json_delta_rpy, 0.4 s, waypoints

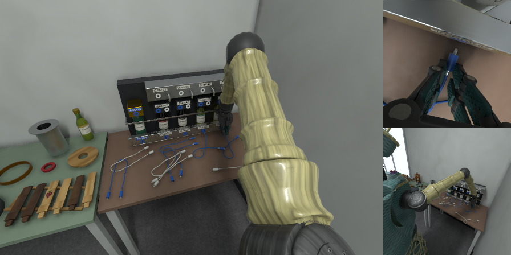R 642 -834 39, 1 -11 -99, -43 -90 9, 14. Base. Head -42 37. Camera 115 -63 761, 59 -53 -60, -67 -74 0

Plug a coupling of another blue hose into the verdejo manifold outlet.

{"arm": {"position": {"x": -0.5, "y": 1.1, "z": 2.3}, "rotation": {"roll": -0.2, "pitch": -0.1, "yaw": -0.1}, "grip": 0.00}, "base": {"forward": 0.1, "left": 0.0, "turn_left": 0.0}, "head": {"pan": 0.2, "tilt": 0.0}}
